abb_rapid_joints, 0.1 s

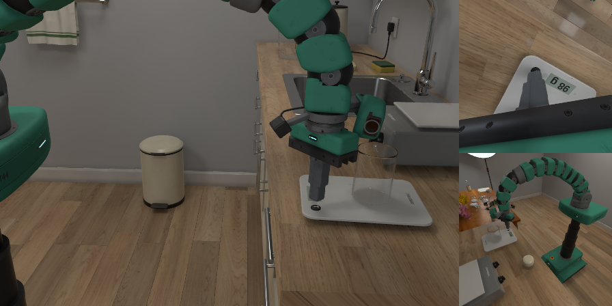R joints 22 21 -10 12 9 24 -47, 701 -106 49, -1 0 -100, -63 77 1, 0. Torso joints 400. Camera 572 -812 417, -3 92 -39, 100 4 1
MoveAbsJ [21.9,20.7,-9.8,11.6,9.5,23.7,-47.0], vmax, fine, tool0;
g_MoveTo 0.0;
Set_torso [400.5];

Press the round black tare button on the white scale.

MoveAbsJ [21.9,20.8,-9.8,11.5,9.4,23.7,-46.9], vmax, fine, tool0;
g_MoveTo 0.3;
